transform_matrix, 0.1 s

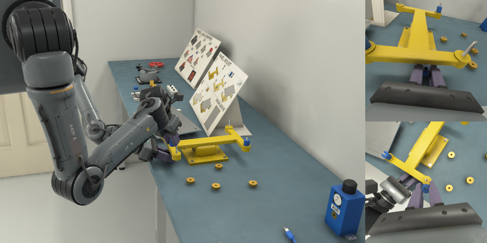R 445 -11 132, 43 25 -87, 50 -87 0, 20. L 480 62 22, 85 -30 -43, -33 -94 1, 21. Base. Camera -70 -1041 708, 43 81 -40, 89 -46 2
right matrix: 0.750 0.500 0.433 0.445 0.433 -0.866 0.250 -0.011 0.500 0.000 -0.866 0.132; gripper: 0.020
left matrix: 0.408 -0.328 0.852 0.480 -0.136 -0.945 -0.299 0.062 0.903 0.006 -0.430 0.022; gripper: 0.021
base: 0.000 0.000 0.000

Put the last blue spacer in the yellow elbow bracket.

right gripper: 0.000
left matrix: 0.408 -0.329 0.852 0.464 -0.136 -0.944 -0.299 0.067 0.903 0.006 -0.430 0.029; gripper: 0.000
